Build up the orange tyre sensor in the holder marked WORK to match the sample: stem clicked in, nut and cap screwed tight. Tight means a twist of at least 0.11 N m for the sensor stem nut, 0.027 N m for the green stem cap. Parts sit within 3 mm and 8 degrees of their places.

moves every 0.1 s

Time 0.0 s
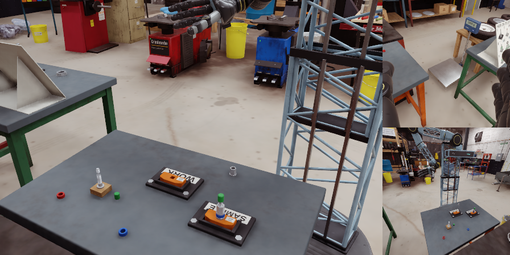C527 R495550530408527471468493594152t500408676i530590678m500590678r470590678e513430586

hold
Ri500503499r500503499
Ri500513494r500513494
Ri500520490r500520490
Ri500527483r500527483
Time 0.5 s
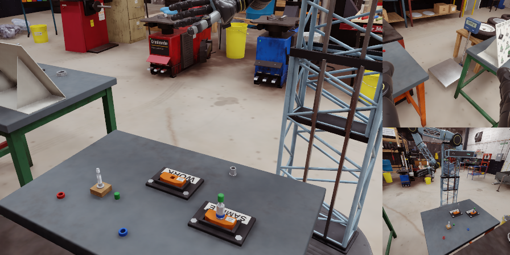C527 R495550531408527471468493594152t500408676i530606671m500590678r470606671e513430586

Ri500521485r500521485
Ri500514489r500514489
Ri500507494r500507494
hold
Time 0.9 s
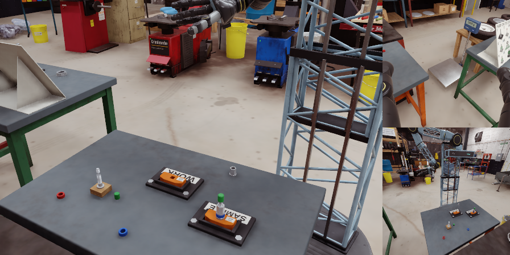C527 R495550531408527471468493594152t500407676i530624658m500590678r470624658e513430586

hold
R497498495501499498500t500504500m500497500
R491495488501497494500t500507500m500493500
R485493481502496490500t500510500m500490500
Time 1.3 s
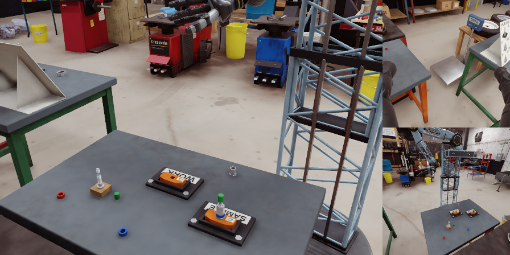C527 R492549528410532469465494594148t500413676i530625657m500584679r470625657e511426583

R481491477503495488500t500510499m500490499
R479489474504494487500t500509499m500490499
R477488472504494485500t500508500m500490500
R475488470504494484500t500507500m500490500e495435443
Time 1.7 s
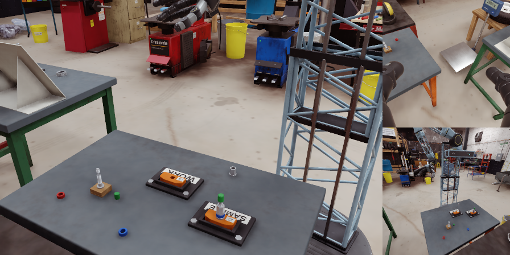C527 R483545517421549464457497590124t500424676i530625657m500571678r470625657e505404565

R474488469504493483500t500506500m500489500
R475488469504493483500t500507500m500489500
R474487469504493483500t500507500m500489500
R474488469504493484500t500508499m500489500e516452453
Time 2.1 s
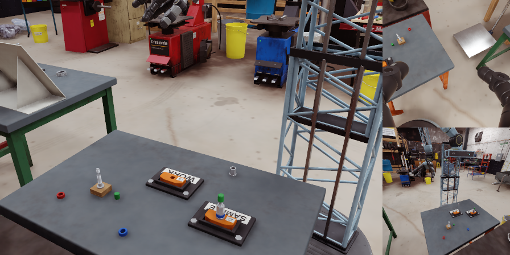C527 R473541504438568460448504586103t500431676i530625657m500558678r470625657e507380542

R475488470504493484500t500509499m500489500e518461464
R477489474504493485500t500509500m500489498e517470475
R479490476504494487500t500509500m500489492e514478485
R482492479504495488500t500509500m500489487
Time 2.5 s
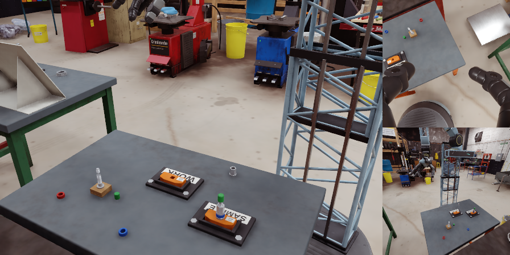C527 R464537493456580459443511581078t500441676i530625657m500542673r470625657e513368531

R485493482503495490500t500509500m500490485
R488495487502496493500t500509499m500490490
R492497491501498495500t500510494m500490495
R496498495501499497500t500511489m500490499
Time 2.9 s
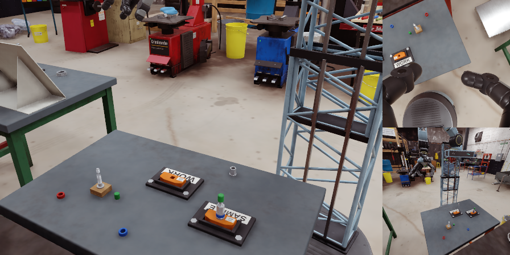C527 R459535488466585459441514579053t500453673i530625657m500530660r470625657e516366533

Rt500511485m500495499
Rt500510487m500495500
Rt500510492
Rt500508497m500498500
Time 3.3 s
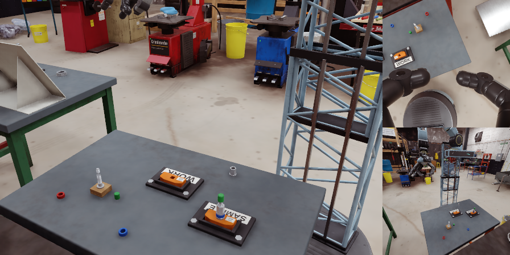C527 R459535488467585460440514579033t500467657i530625657m500524660r470625657e516366534

Rt500506500
Rt500505501
R501500499m500499500
R501501498500500499500t500503499i500497503m500496498r500497503
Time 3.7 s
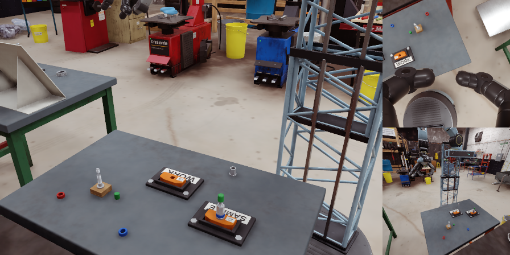C527 R460535488467585460440514579027t500472658i530625657m500523660r470625657e516366534

R502502498t500501500i500500501m500501500r500500501
R503502497500499498500t500501500e498501498
R504503496501499498500t500501500i500501499m500502501r500501499
R504503495502499497500t500501500e497500493
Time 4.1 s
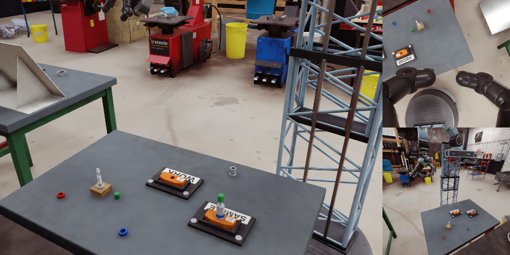C527 R461536486469586460440515579027t500473658i530623658m500524660r470623658e515366533

R504504495502499497500e497500493
R505504495502500497500i500502498r500502498e497500492
R505505495502500496500e497500490
R506505494502499496500e496500488
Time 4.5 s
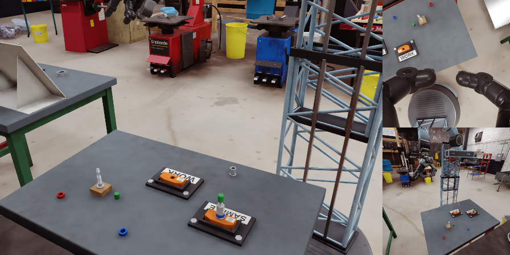C527 R463538484474589462440516579027t500474658i530623659m500524660r470623659e514366529

R505505494503499496500i500503497r500503497e496500488
R506505494504499496500e496500486
R505506495504500496500e496500485
R505506495505500496500e496500484
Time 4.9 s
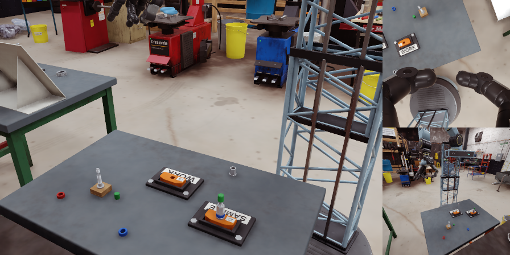C527 R465540483479592466440516579027t500474658i530622659m500524660r470622659e512366524

R504506495505500497500
R503505495506500497500
R502505496506500497500e496499478
R500505494507500498500
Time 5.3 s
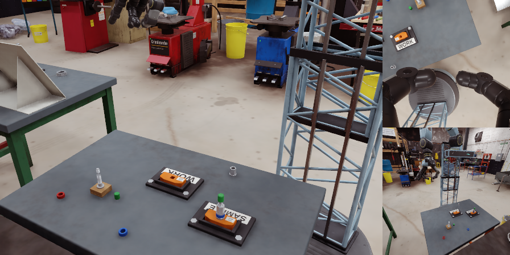C527 R466543481483595474441512580027t500474658i530622659m500524660r470622659e511366516

R499505495507501499500e496501481
R497503495507501500500e497500480
R496503495506501501500e498500479
R494502493506501502500e498500475
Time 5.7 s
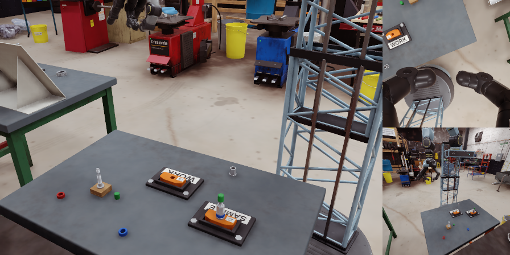C527 R465545479483597483442504581027t500474658i530622659m500524660r470622659e509367508

R492501492507501503500e499500475
R490499491506501504500e499499476
R489499490505501505500e500500476
R486498488505501506500e500500474
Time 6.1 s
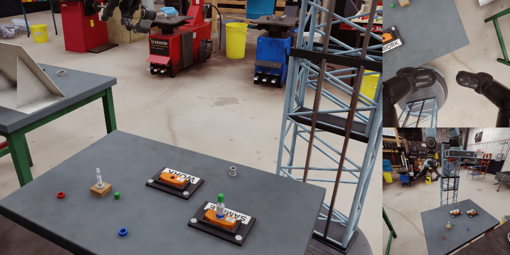C527 R461544476478597490443495582027t500474658i530622659m500524660r470622659e509366500

R484498484505501507500e501501471
R485496481503501507500e502500474
R486495482502501507500e502500476
R485493481501500507500e503499477
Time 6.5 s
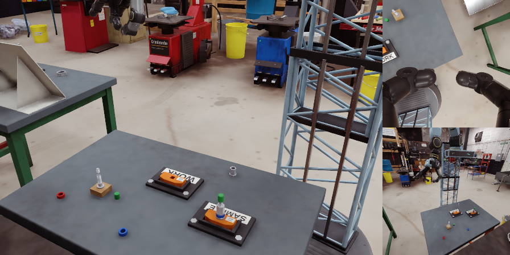C527 R454543468468595494445486582027t500474658i530622659m500524660r470622659e510367489

R485494478500500508500e503500477
R486493475499500508500e504500478
R487492473498500508500e504500478
R488492472497499507500e505500479
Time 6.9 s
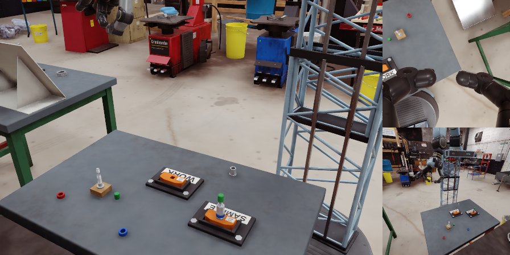C527 R448539458458591492446482583027t500474658i530622659m500524660r470622659e511367480

R489492471496499507500e505501480
R491492470496499507500e505500481
R492491469495498506500e505500482
R494492469495498505500e505500483
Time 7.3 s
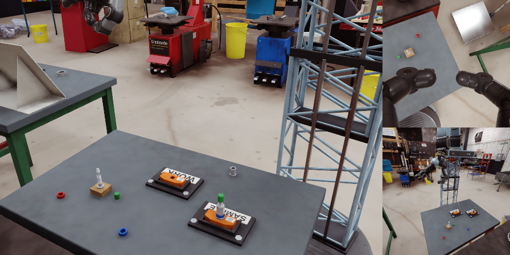C527 R444536445451586486446483582027t500474658i530622659m500524660r470622659e513367471

R495492469494498505500e506500484
R497492469494498504500e506500484
R499492470494497504500e506500485
R500492472494497503500e505500487
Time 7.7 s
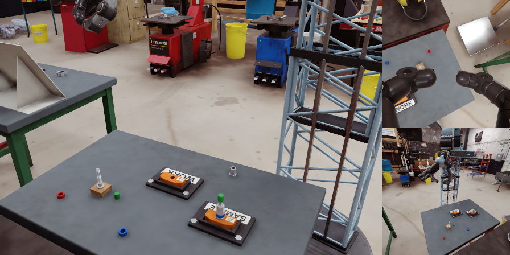C527 R442533432447582477444487582027t500474658i530622659m500524660r470622659e516367464

R501494474494497502500e505500488
R502494475495498502500e505500489
R502495477495498502500e504500490
R503495479495498501500e504500491
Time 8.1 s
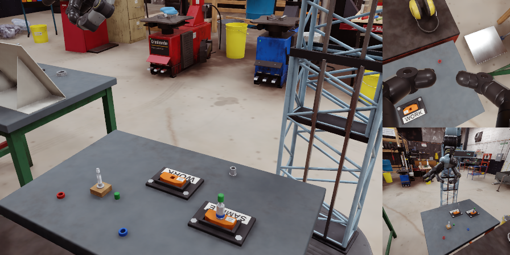C527 R443530422446579469442491581027t500474658i530622659m500524660r470622659e518367459

R503495482496498500500e504500493
R503496483496498500500e504500494
R503497485497498500500e503500494
R503498489497499500500e502500496
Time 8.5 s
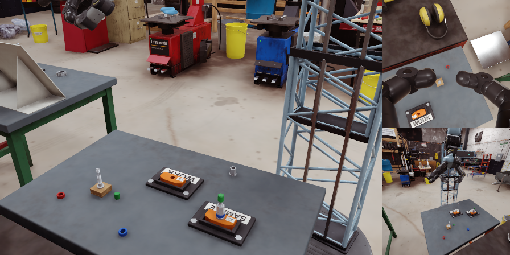C527 R444529416447577465440495580027t500474658i530622659m500524660r470622659e520367456

R502498492498499500500e501500497
R501498495
R500499497
hold
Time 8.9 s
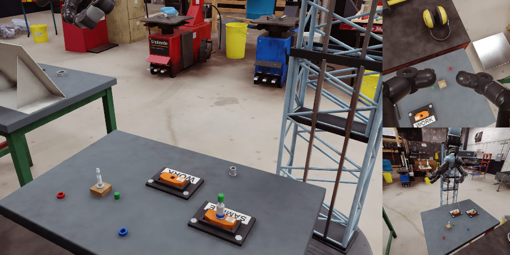C527 R445528413448577463439496579027t500474658i530622659m500524660r470622659e520367455

R500500500
hold
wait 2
R500502500
R500506500e500507500
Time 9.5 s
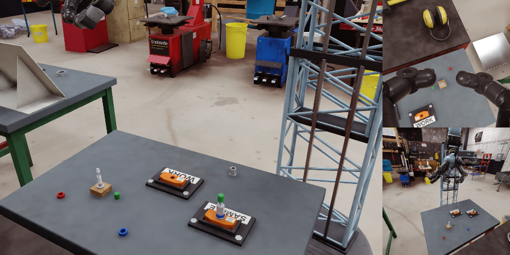C527 R445529413447577463439496579027t500474658i530622659m500524660r470622659e520367455

R500511500e500512500
R501515500e501516501
R501518500e500519500
R500522500e499523499
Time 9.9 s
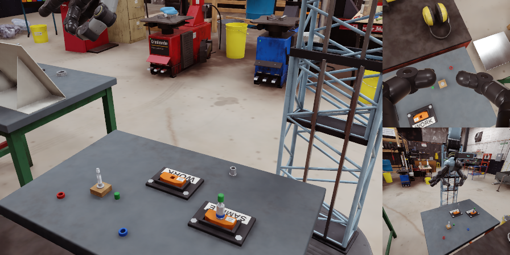C527 R445535413447577463439496579027t500474658i530622659m500524660r470622659e520373455

R500526500e497525498
R500525500e497525499
R500523500e498523499
R500519500e500520500
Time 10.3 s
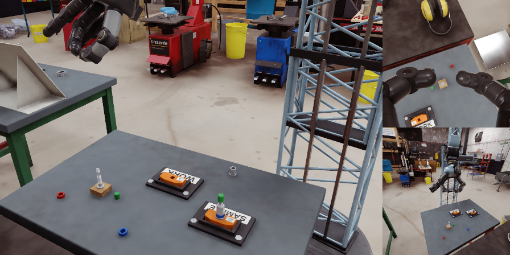C527 R445545413447577463439496579027t500474658i530622659m500524660r470622659e519383455

R500519500e500520500
R500519500e501520500
R500521500e500521500
R500520500e500521500
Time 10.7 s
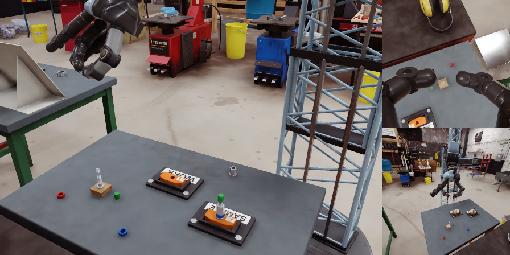C527 R445552413448577463439496579027t500474658i530622659m500524660r470622659e519391455

R500519500e500520500
R500519500e500520500
R501520500e500520500
R500520501e500521500
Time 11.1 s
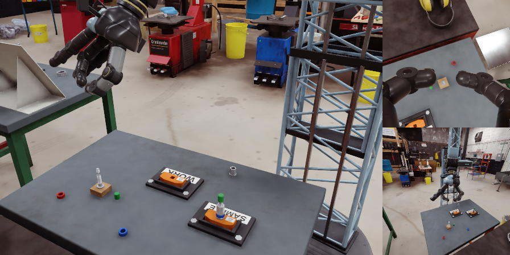C527 R445562413447577463439496579027t500474658i530622659m500524660r470622659e519399455

R500520500e500521500
R500520500e500521500
R500520500e500521500
R500520500e501520500
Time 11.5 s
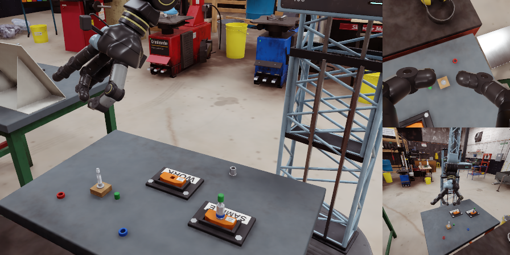C527 R445570413447577463439496579027t500474658i530622659m500524660r470622659e519408455

R500521500e500522500
R500521500e500522500
R500522500e499522500
R500520500e500521500
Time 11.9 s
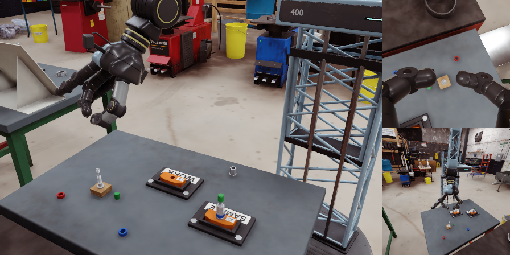C527 R445578413447577463439496579027t500474658i530622659m500524660r470622659e519417455

R501521500e500521500
R501521500e500522500
R500521501e500522500
R500520500e500521500
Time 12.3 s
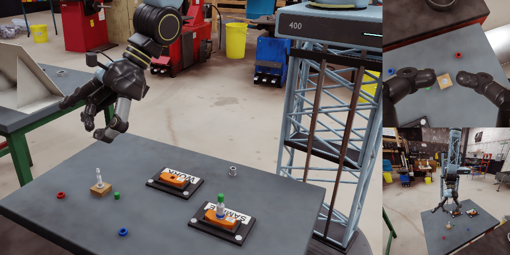C527 R445588413447577463439496579027t500474658i530622659m500524660r470622659e519425455

R500519500e500520500
R500520500e500521500
R500521500e500522500
R500522500e500522500
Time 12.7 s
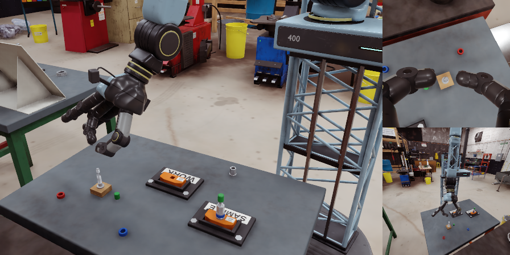C527 R445596413447577463439496579027t500474658i530622659m500524660r470622659e519434455

R500521500e500522500
R500519500e501520501
R500516500e503518502
R500512500e503514502
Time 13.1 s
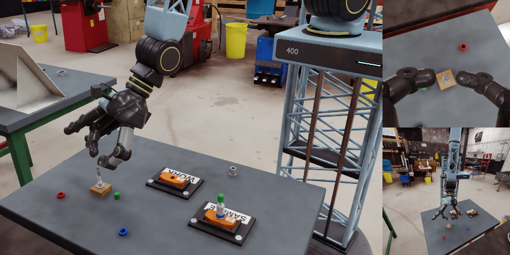C527 R445604413447577463439496579027t500474658i530622659m500524660r470622659e520442455

R500507500e502509501
R500503500e500503500
Re499501499
hold
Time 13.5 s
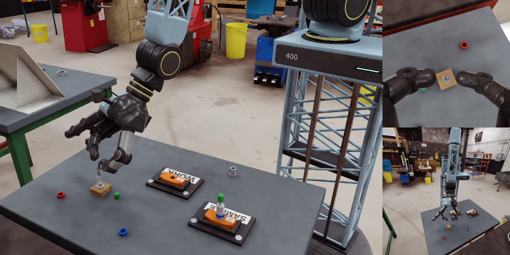C527 R445606413447577463439496579027t500474658i530622659m500524660r470622659e520444456

hold
hold
R498504501499501501500t500502500i500502498m500498500r500502498
R496510501499502501500t500505500m500495500
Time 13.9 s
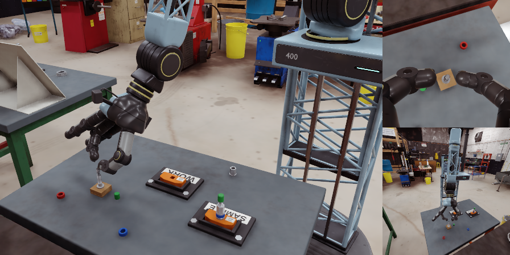C527 R444607413447576463440496580025t500475658i530622660m500523660r470622660e520445455

R495516500500502500500
R495518500500502500500t500501500m500498499
R498519501t500504498i500500499m500493496r500500499
R499517500t500501500i500503497m500499500r500503497
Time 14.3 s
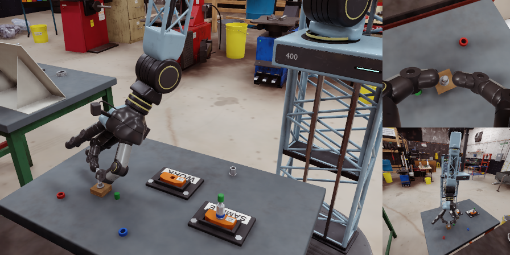C527 R443614413446576464441497581015t500479657i530619662m500517658r470619662e516451452

R500513500t500501499i500503497m500497499r500503497
R500508500t500504498i500501499m500493498r500501499
Rt500500501i500503497m500502502r500503497
Ri500503497m500504502r500503497
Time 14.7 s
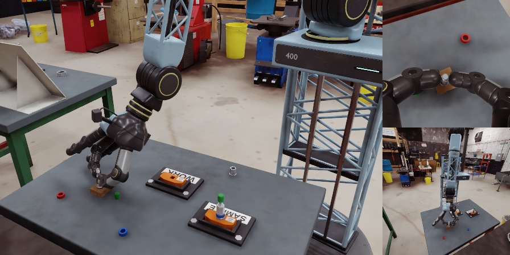C527 R443617413446576464441497581011t500480657i530617663m500515659r470617663e514454451

Ri500503497r500503497
Ri500504497r500504497
Rt500502500i500508493m500498500r500508493
R501500500t500506500m500495500
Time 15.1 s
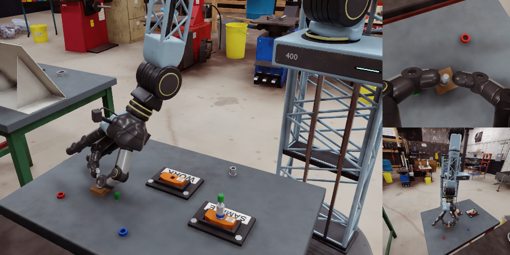C527 R443617413446576464441497581014t500480658i530620661m500517660r470620662e514454451

R502500499
Rm500495500
Rt500499500m500500501
R500494500t500500499i500503497m500497499r500503497
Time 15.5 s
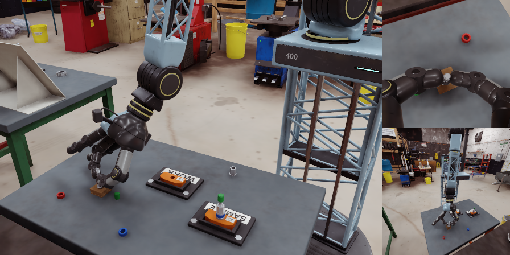C527 R443617413446576464441497581008t500483658i530621661m500514661r470621661e514454450

R501487500t500502498i500499501m500496497r500499501
R508479501i500495504r500495504
R519475503t500503498i500494505m500496498r500494505e522476503
R536477505i500494504r500494504e528474499
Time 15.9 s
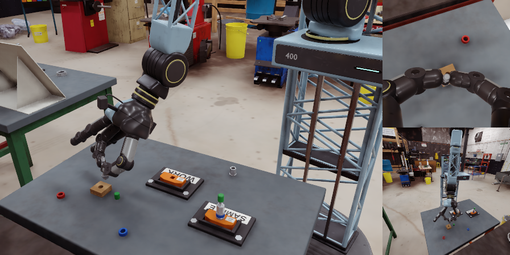C527 R448608414446576464441497581006t500484657i530616665m500513659r470615665e520447452

R549481506t500503499i500495503r500495503e530475496
R557488507i500496503r500496503e528479493
R558494507500500499500i500493504r500493504e525484491
R554500507e520491489
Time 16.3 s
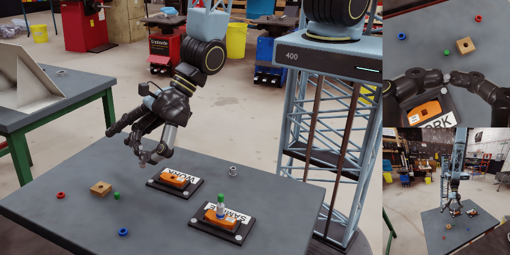C527 R469604416446576464441497581005t500484658i530610669m500513659r470610669e531438450

R546504506i500497502r500497502
R536509504i500496502r500496502
R526512503
R514513502
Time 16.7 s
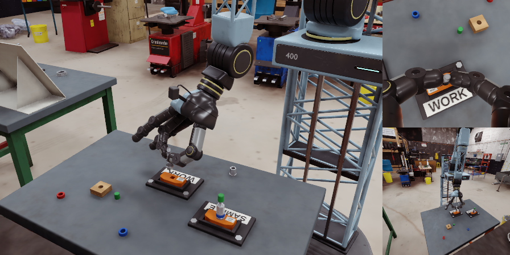C527 R485607418446576464441497581005t500484658i530602673m500513659r470602673e535438445

R505511501i500497501m500496498r500497501
R500507500
hold
hold
hold
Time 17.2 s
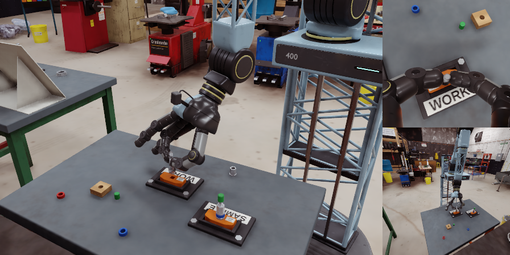C527 R486610418446576464441497581005t500484658i530600674m500513659r470600674e533441443

R500501499
R500503498
R500505497
R500505498
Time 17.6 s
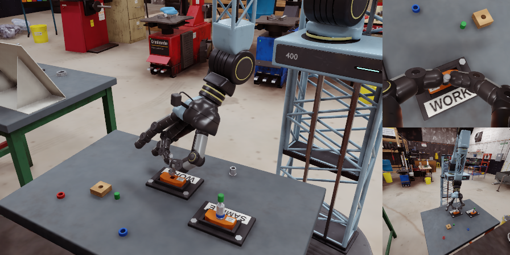C527 R486611417447576464441497581005t500484658i530600674m500513659r470600674e532442442

R500505500
R500505501
R500506500
R500506500
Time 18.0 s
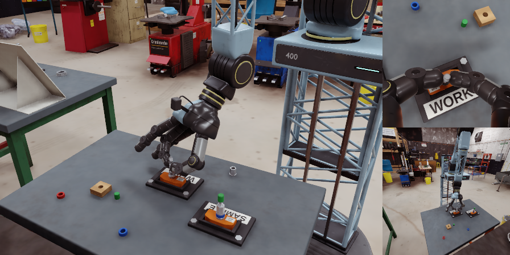C527 R486613417447576464441497581005t500484658i530600674m500513659r470600674e530444440

R500505500
hold
R500501500
R500500500
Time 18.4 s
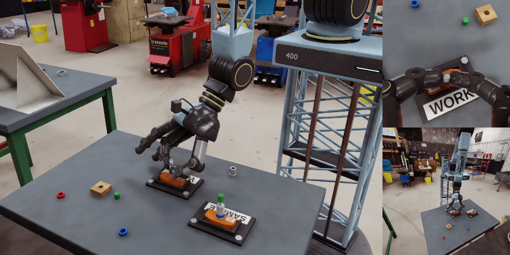C527 R486614417447576464441497581005t500484657i530600674m500513659r470600674e530445440

hold
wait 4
Rt500506497i500503499m500491496r500503498
Rt500511494m500483491
R500501500t500514492i500499500m500478487r500500501
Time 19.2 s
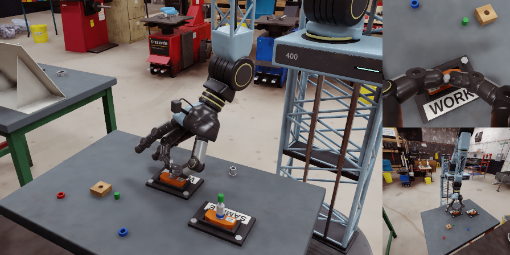C527 R486614417447576464441497581003t500485657i530603673m500512659r470602672e530445440

Ri500495502r500496502
R500502500t500514492i500495503m500478487r500494503
R500504501i500496502r500495502
R500505501r500497502
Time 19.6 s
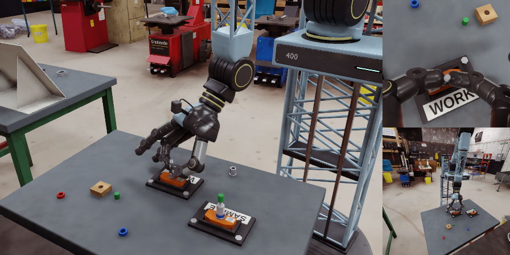C527 R486615417446576464441497581003t500486657i530597675m500512658r470597675e529446440

R500506500501500499500
R500507500
R500508501
R500508501500500500500i500499501r500499500
